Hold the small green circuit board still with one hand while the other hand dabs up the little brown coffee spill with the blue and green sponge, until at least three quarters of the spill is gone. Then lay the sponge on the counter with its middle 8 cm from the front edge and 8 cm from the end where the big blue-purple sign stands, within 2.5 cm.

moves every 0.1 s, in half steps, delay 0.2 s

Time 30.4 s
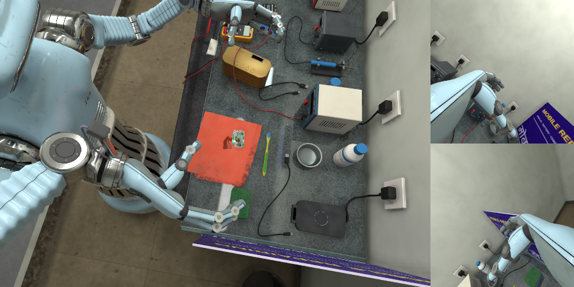C573 R502616269573534559557518420108t516523626i525655627m507655627r489656622l472656603e403579217 L529643368512509401401505488108t516477626i525345627m507345627r489344622l472344603e428690417

hold
Lt507495502i500496499m500499500
Lt536473500i501482492m500487499r500495499l500499499
Lt560442483i502468480m499463490r498480493l496495495
Lt555417457i503461468m498455482r495467484l491490489
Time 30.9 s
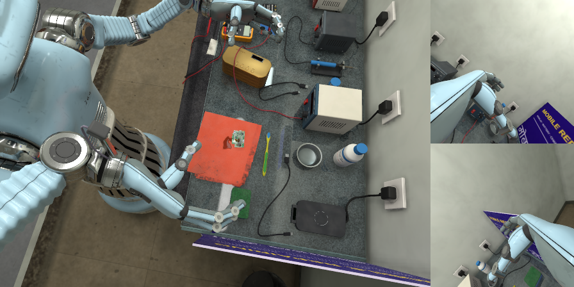C573 R502616269573534559557518420108t516523626i525655627m507655627r489656622l472656603e403579217 L529643368512509401401505488108t517477627i525344627m507345627r489344622l472344603e428690417

Lt514412438i503470468m498455469r493463476l486483479
Lt485437450r494471475l487483477
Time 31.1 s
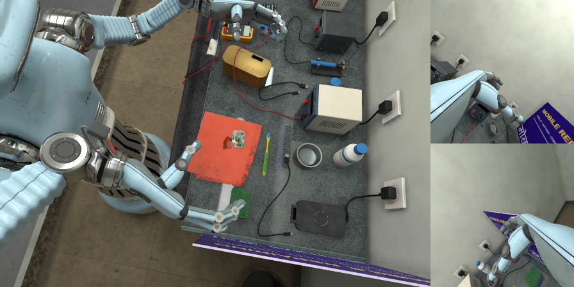C573 R502616269573534559557518420108t516523626i525655627m507655627r489656622l472656603e403579217 L529643368512509401401505488108t552453627i526327619m506329626r488337621l472344603e428690417

Li501494490m500490488r497488486l492492488
Lt489491494i501500500m500501500r499495493l497497495
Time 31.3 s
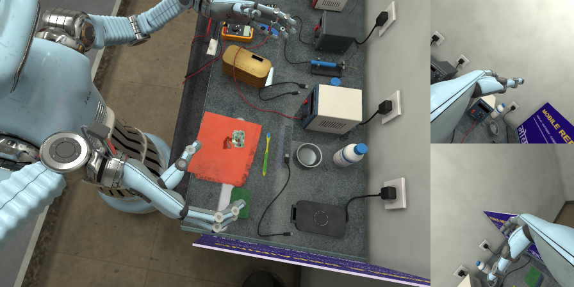C573 R502616269573534559557518420108t516523626i525655627m507655627r489656622l472656603e403579217 L529643368512509401401505488079t585394589i528302597m505296609r484311607l465337596e428690417

Lt492500506i502507512m500531528r500512513l499501501
Lt490507515i502522528m500604537r504572540l503530523
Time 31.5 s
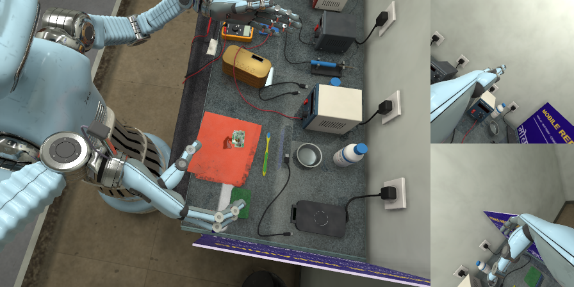C573 R502616269573534559557518420108t516523626i525655627m507655627r489656622l472656603e403579217 L529643368512509401401505488057t566365564i529297588m505285596r481297593l458328584e428690417

Lt482513519i502529532m501642489r508631512l515586522
Lt477513515i502523523m501614447r509626456l521608482
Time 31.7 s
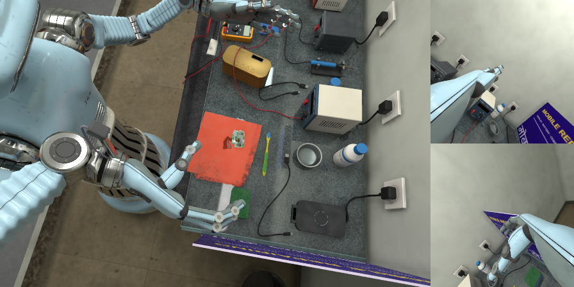C573 R502616269573534559557518420108t516523626i525655627m507655627r489656622l472656603e403579217 L529643368512509401401505488051t562363565i530299591m505292605r481299595l457330586e428690417

Lt482511510r505572436l514578447
Lt491505502i500509507l508528451
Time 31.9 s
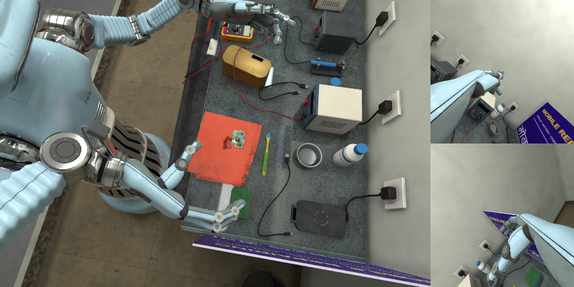C573 R502616269573534559557518420108t516523626i525655627m507655627r489656622l472656603e403579217 L529643368512509401401505488001t553369577i531316613m505388633r486371632l464364612e428690417

Lt497504502m500502491l503503478
Lt498502502m500500493r500500493l501500493
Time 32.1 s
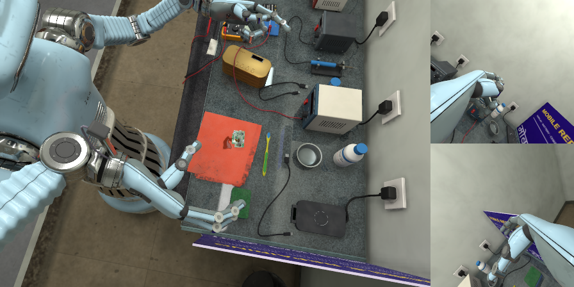C573 R502616269573534559557518420108t516523626i525655627m507655627r489656622l472656603e403579217 L529643368512509401401505488000t538377585i532327623m506436581r490441578l476440580e428690417

R500500500507502499500 L498500499t498502501r500499495l501500498
R500502500520502501500 L498504499502502501500m500500497l501500498
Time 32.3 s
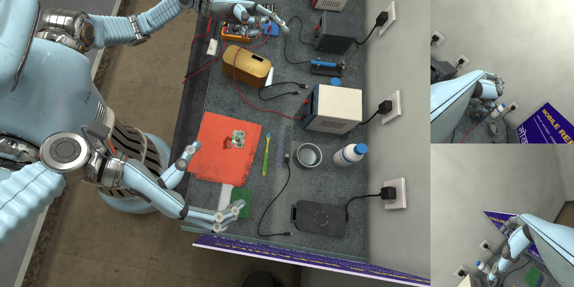C573 R502616269573534559557518420108t516523626i525655627m507655627r489656622l472656603e403579217 L529643368512509401401505488000t536379585i532332626m506438575r491442568l478442560e428690417

R498504499537504503500 L497508496504502502500r500500498
R499506497550508503500 L496508495504502502500
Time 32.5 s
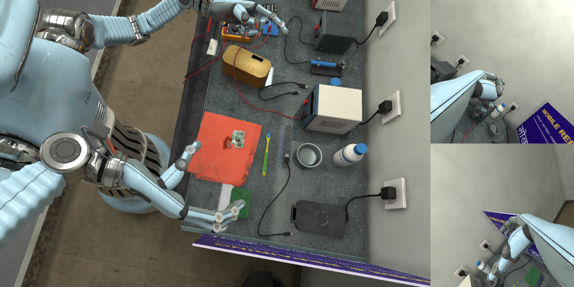C573 R502616269574532560557519420108t516523626i525655627m507655627r489656622l472656603e403579217 L529643368512509401401505488000t534381587i532333627m506437570r491442564l478442557e428690417

R498508499561508504500 L494510495505504503500
R500508500565508504500 L494512495505504503500
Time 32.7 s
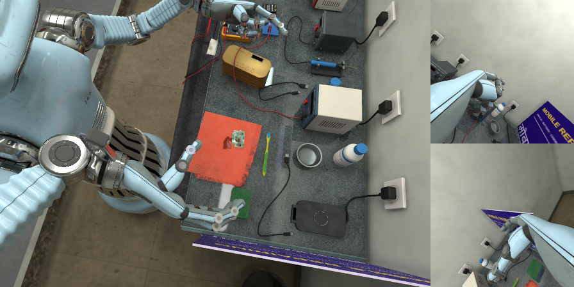C573 R502616269574525562555530422108t516523626i525655627m507655627r489656622l472656603e402581215 L529644368511510401401504489000t534381586i532333627m506438569r491442563l479442557e428690418

R498508499567510505500 L494514495505504503500
R497508501568510508500 L493518492508506502500
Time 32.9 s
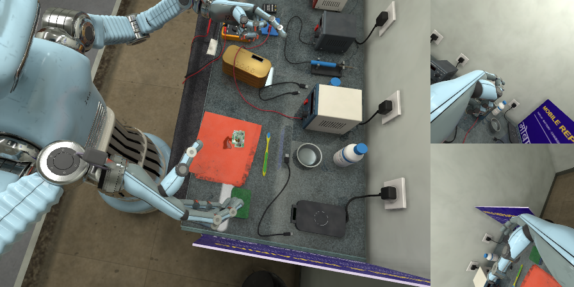C573 R502616269576512564552548429108t516523626i525655627m507655627r489656622l472656603e401583213 L528645367510512401401503490000t534381586i532333627m506438569r491442563l479442556e427690418

R496508503568508508500 L493520492510506503500
R497508505565508509500 L493520492509506505500
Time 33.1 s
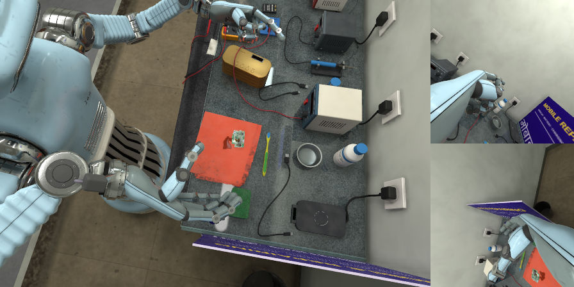C573 R502616269578497562548566442108t516523626i525655627m507655627r489656622l472656603e399586210 L528647367509514401400503492000t534381586i532333627m506438569r491442563l479442556e427689419

R495506504565508509500 L491522491511506505500
R496506507567506510500 L489526490511508505500
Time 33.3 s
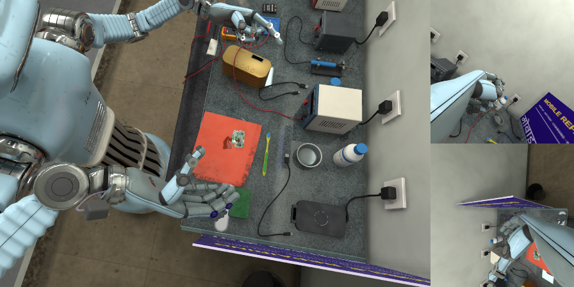C573 R502617269581484557544581460108t516523626i525655627m507655627r489656622l472656603e398590208 L527650366506518402400502494000t534381586i532333627m506438569r491442563l479442556e426689419

R496506507566506512500 L488526489511508505500
R496504507565504513500 L490528488512508506500
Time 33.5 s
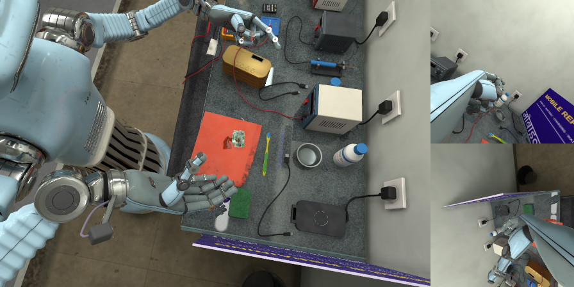C573 R502617269583474549540590480108t516523626i525655627m507655627r489656622l472656603e396593206 L526652365503521402400500496000t534381586i532333627m506438569r491442563l479442556e426688420

R495504509565502513500 L490528488513508505500
R495504509565502513500 L490526488513508505500
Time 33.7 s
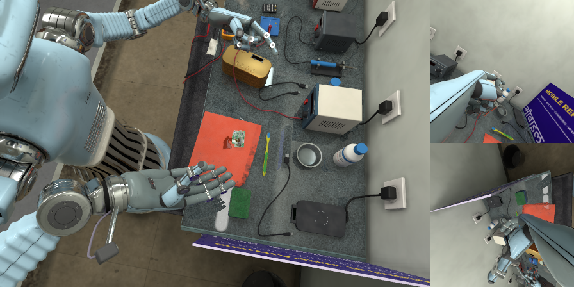C573 R502617270586466539535593503108t516523626i525655627m507655627r489656622l472656603e394596204 L524655364500525403400498500000t534381586i532333627m506438569r491442563l479442556e426687421

R495504509565502513500 L489526487512508506500
R497504510566500512500 L488528489511508505500
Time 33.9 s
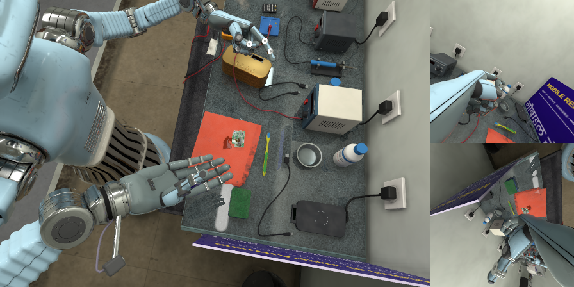C573 R501617270588462529531591527108t516523626i525655627m507655627r489656622l472656603e393599202 L523659362496530405400496502000t534381586i532333627m506438569r491442563l479442556e425686422

R496504512566496512500 L489528490511508505500
R495504511565494513500 L490528488512510506500
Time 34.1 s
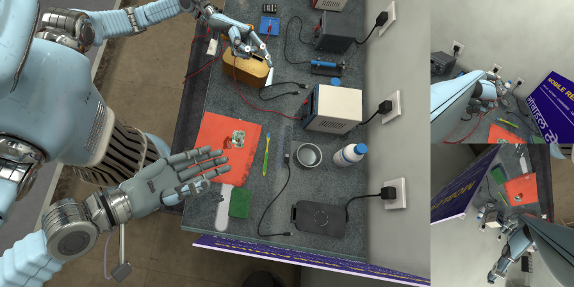C573 R501618271590461518526583549108t516523626i525655627m507655627r489656622l472656603e391602201 L522662361493534406400493505000t534381586i532333627m506438569r491442563l479442556e426685423

R496504507551496510500 L492520489512508504500
R500502504531498505500 L494512495
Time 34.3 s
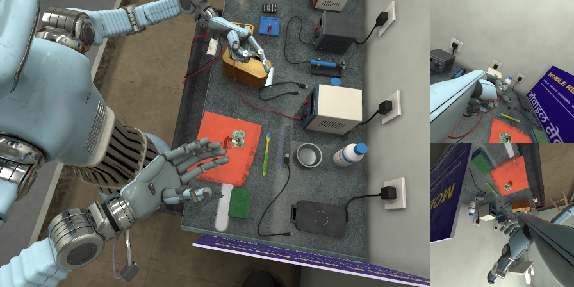C573 R501618271592462509522569569108t516523626i525655627m507655627r489656622l472656603e390604200 L521665360489538408401491508000t534381586i532333627m506438569r491442563l479442556e425684424

R501502503519498503500e502506496 L495506497504502502500
R499502502514498503500 L496506498
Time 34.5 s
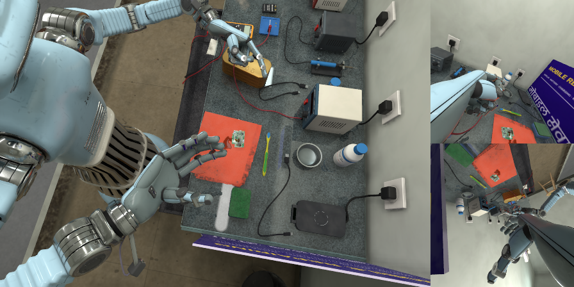C573 R500619272594465502518554582108t516523626i525655627m507655627r489656622l472656603e389606199 L520668359486542410401489511000t534381586i532333627m506438569r491442563l479442556e426683425

R499500502514496503500 L499506497502502501500
R498500504515496501500e509540482 L497506496504502502500e501496498
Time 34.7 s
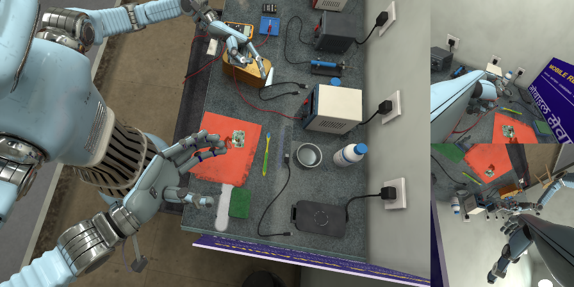C573 R501619272594466499518548586108t516523626i525655627m507655627r489656622l472656603e389606199 L519669359485543411401488511000t534381586i532333627m506438569r491442563l479442556e426683425

R501502503517496502500e511536483 L497506496504502502500e497490496
R499506506519496503500 L495502497503502499500
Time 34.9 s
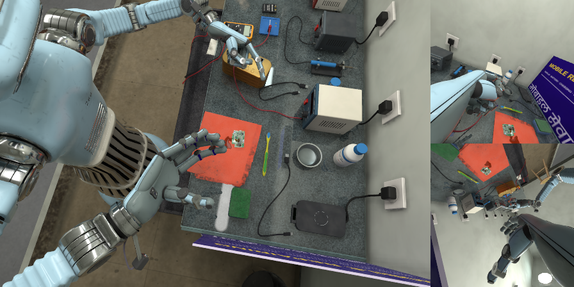C573 R500619272595467497518543589108t516523626i525655627m507655627r489656622l472656603e389609199 L519670358484543411401488512000t534381586i532333627m506438569r491442563l479442556e427684426

R501514507524496506500 L497514496504502502500
R502510505542496506500e515598483 L496518491507506504500e504498500
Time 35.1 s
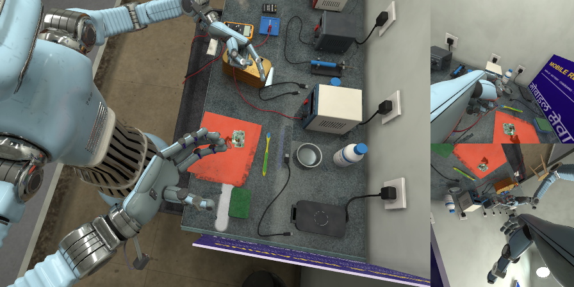C573 R500618271595468496517538591108t516523626i525655627m506655627r489656622l472656603e390612197 L519670358483544412402487512000t534381586i532333627m506438569r491442563l479442556e427683425

R501508503560496506500e518642487 L490524488511508505500e507492504
R502514501568496508500 L489526487512508506500
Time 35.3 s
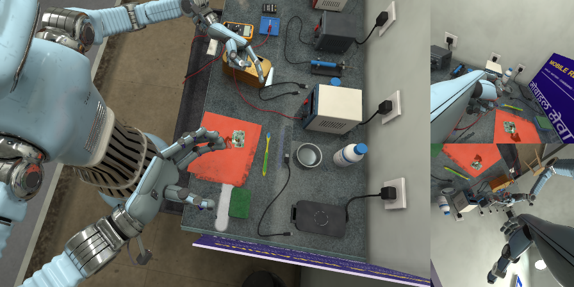C573 R501620272595470495515530594108t516523626i525655627m506655627r489656622l472656603e391617196 L518672358482545413402486513000t534381586i532333627m506438569r491442563l479442556e426683425

R504520502568498508500 L490528488512508506500
R504526502567502505500 L489528490511508505500
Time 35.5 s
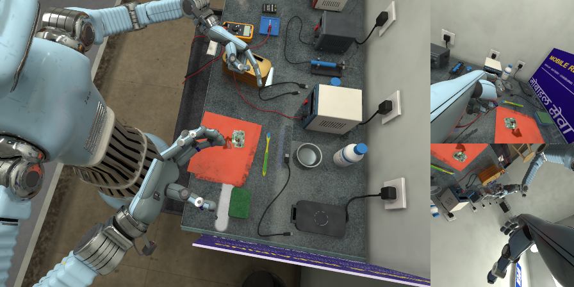C573 R501620272596474490513508599108t516523626i525655627m506655627r489656622l472656603e393632194 L517674356479548415403484515000t534381586i532333627m506438569r491442563l479442556e427682425

R504534500566506503500 L489528487512508504500
R507546499566512503500 L489526487513508505500
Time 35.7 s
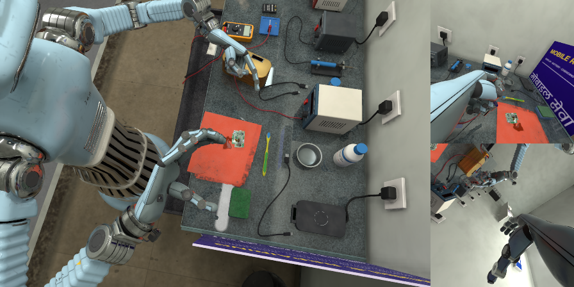C573 R501623272597481485512483598108t516523626i525655627m506655627r489656622l472656603e395649196 L516678355475552418403481517000t534381586i532333627m506438569r491442563l479442556e428681426

R508556502563520503500e493662618 L489528487512508506500
R509568505559530508500e487638635 L490528488511508505500
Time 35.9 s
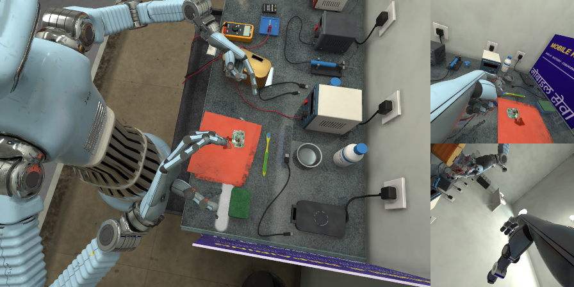C573 R502627272597487479515459590108t516523626i525655627m506655627r489656622l472656603e396668203 L514681354472554421404478519000t534381586i532333627m506438569r491442563l479442556e428681426

R510576507551540515500e487616648 L490528488512508504500
R512580508538548522500e496586644 L489528487513508505500
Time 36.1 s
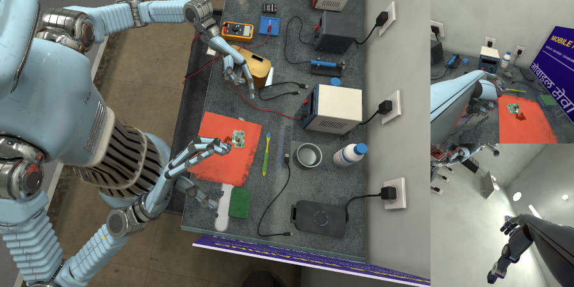C573 R503633272595496470522439576108t516523626i525655627m506655627r489656622l472656603e395687216 L513684353468557425406475521000t534381586i532333627m506438569r491442563l479442556e430680427

R512584506527552530500e509560631 L489526487511508505500
R517586502518550539500e524540616 L490524488511508505500
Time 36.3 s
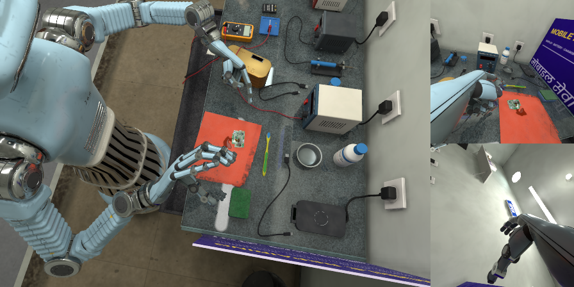C573 R504642271589508456535427558108t516523626i525655627m506655627r489656622l472656603e394700232 L512687351465560428407472523000t534381586i532333627m506438569r491442563l479442556e431679427

R520588501509548548500e542524598 L491524491511508505500
R523588503506542555500e569506563 L491520491509506505500
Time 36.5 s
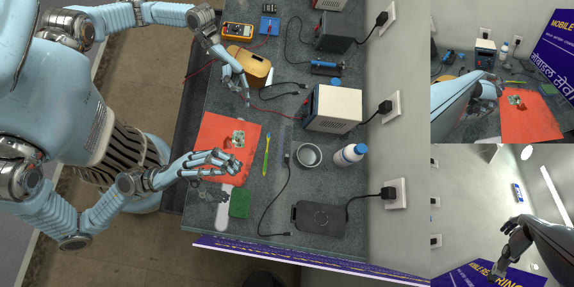C573 R505652271578523441553426541108t516523626i525655627m506655627r489656622l472656603e394707247 L511690350461562432408469524000t534381586i532333627m506438569r491442563l479442556e432678427

R526592502504536558500e589494532 L494518490507506504500
R527594500505532561500e600484520 L494518490508504502500
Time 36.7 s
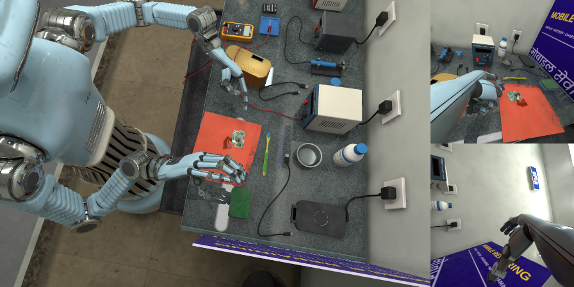C573 R506662271560537429571435527108t516523626i525655627m506655627r489656622l472656603e398709258 L509693349458564436410466526000t534381586i532333627m506438569r491442563l479442556e434678427

R526594502509532561500e604476517 L495516493506504501500
R521588502514532557500e596470523 L494510495505504503500
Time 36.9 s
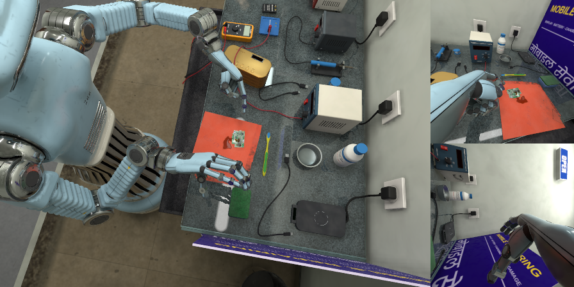C573 R508673271540549423586452515108t516523626i525655627m506655627r489656622l472656603e407709262 L508695348455565439411464527000t534381586i532333627m506438569r491442563l479442556e435678426

R517578502516528551500e572474539 L496508495
R511558501514522539500e547482544 L497508496504502502500
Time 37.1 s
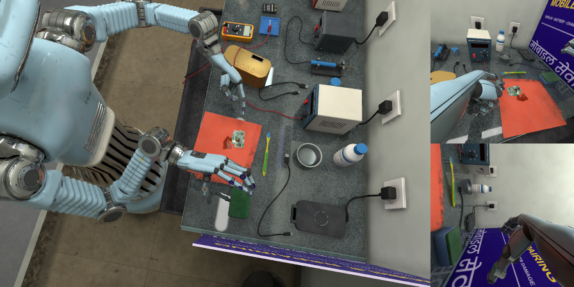C573 R510684271519558421596473502108t516523626i525655627m507655627r489656622l472656603e419706264 L508697348454567441411463527000t534381586i532333627m506438569r491442563l479442556e435678426

R506536501510516523500 L497508496
R503516499506508510500
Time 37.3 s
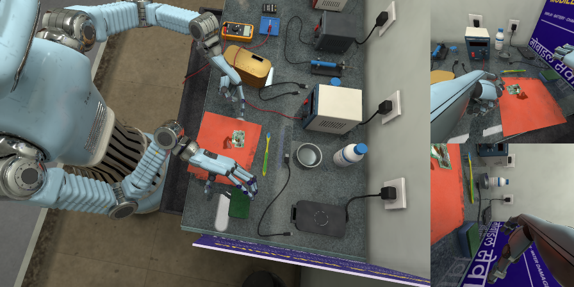C573 R511693271498564423599492490108t516523626i525655627m506655627r489656622l472656603e427703268 L507698347453567442412462527000t534381586i532333627m506438569r491442563l479442556e436677426

hold
L498498499
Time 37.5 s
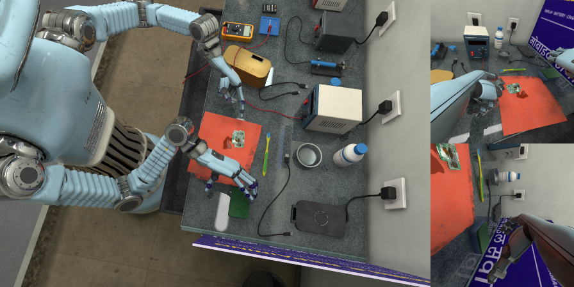C573 R512698271486566426599503484108t516523626i525655627m506655627r489656622l472656603e430702272 L507699347452567444412461528000t534381586i532333627m506438569r491442563l479442556e437677426

R498500499500500500500
hold
